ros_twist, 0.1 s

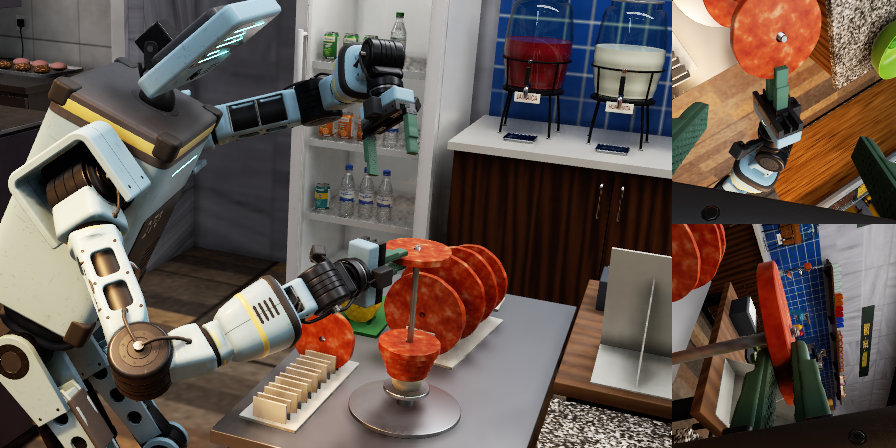R 596 -134 328, 55 83 0, 0 0 100, 13. L 565 -41 489, 18 -54 -82, 60 -60 53, 110. Base. Camera 641 -1656 869, -10 95 -30, 99 12 5

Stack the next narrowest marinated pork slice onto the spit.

right_twist: {linear: {x: -0.003, y: 0.006, z: -0.196}, angular: {x: 0.00, y: 0.00, z: 0.00}}
right_gripper: {position: 0.000}
left_twist: {linear: {x: 0.000, y: 0.000, z: 0.000}, angular: {x: 0.00, y: 0.00, z: 0.00}}
left_gripper: {position: 0.110}
cmd_vel: {linear: {x: 0.000, y: 0.000}, angular: {z: 0.00}}
